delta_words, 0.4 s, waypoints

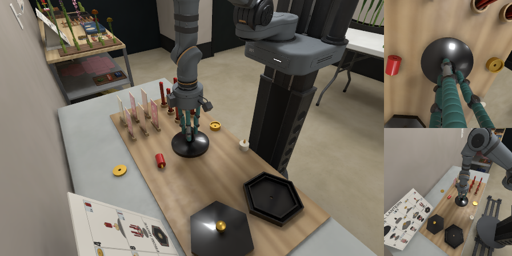R -26 526 615, -1 100 0, 4 0 100, 36. Base. Camera 594, -2 63 77, 100 3 0

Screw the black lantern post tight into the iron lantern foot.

R down 1 away 1 ccw 48
